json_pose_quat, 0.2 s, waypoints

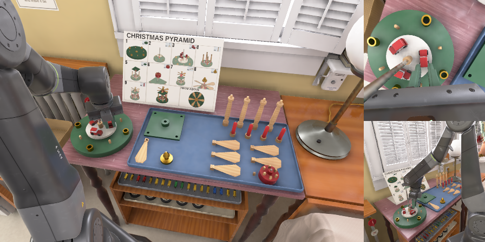R 394 242 65, 11 16 -98, 81 -59 0, 15. Base. Camera 61 -282 643, 60 38 -70, 54 -84 1
{"arm": {"position": [0.394, 0.242, 0.065], "rotation": [0.045, -0.888, -0.451, -0.085], "gripper": 0.015}, "base": [0.000, 0.000, 0.000]}

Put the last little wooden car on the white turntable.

{"arm": {"position": [0.394, 0.242, 0.064], "gripper": 0.030}}
